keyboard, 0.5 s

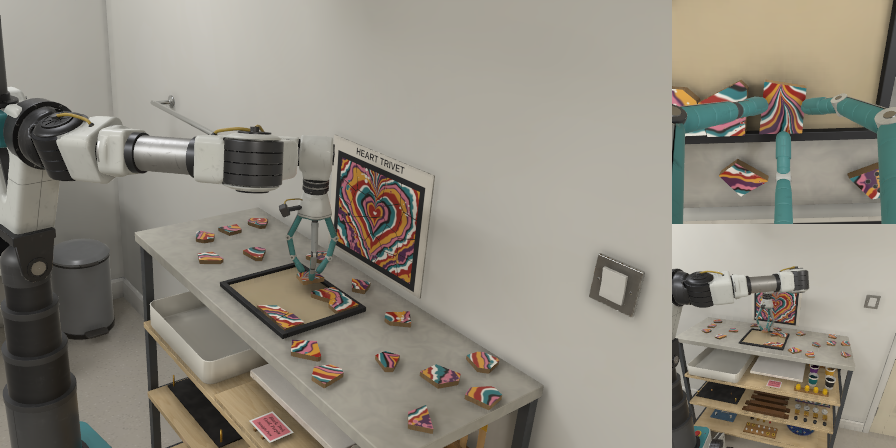R -17 745 1491, -1 100 0, -9 0 100, 34, tips 0 -24 198, 20 14 199, -19 10 198. Base. Camera 792, 2 38 92, 100 -6 0

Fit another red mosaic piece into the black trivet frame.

> d6 f1 s3 e2 x15
